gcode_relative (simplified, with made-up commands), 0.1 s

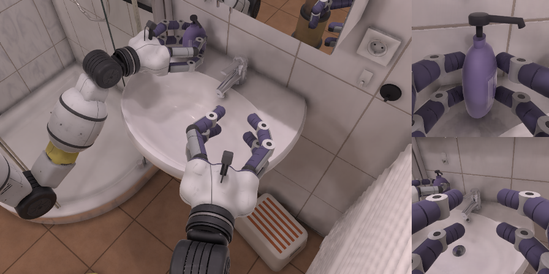R 701 232 232, 44 88 -18, 89 -46 -5, 50, tips 29 -38 235, 29 37 235, -29 38 235, -29 -39 235. L 712 700 81, 87 43 -24, 44 -90 -1, 40, tips 30 33 234, 29 -32 234, -29 -34 234, -29 34 234. Camera 521 -192 888, 14 53 -84, 97 -24 1

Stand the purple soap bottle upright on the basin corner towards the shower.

T2 G91 G1 X0.9 Y1.1 Z-8.8 A0.0 B0.0 C0.0 S25.6
